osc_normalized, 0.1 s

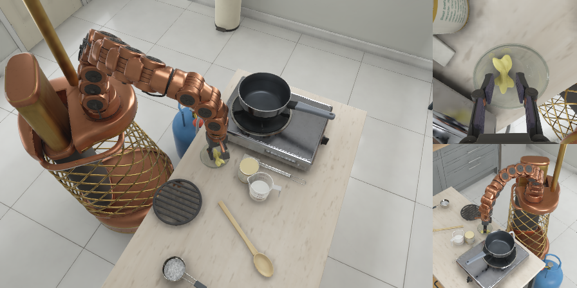R 437 -405 42, 0 -5 -100, -100 -3 1, 37. Camera 223 -995 1085, 18 51 -84, 94 -33 0

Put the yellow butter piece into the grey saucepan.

[-0.015, -0.001, -0.024, 0.000, 0.000, 0.000, 0.24]
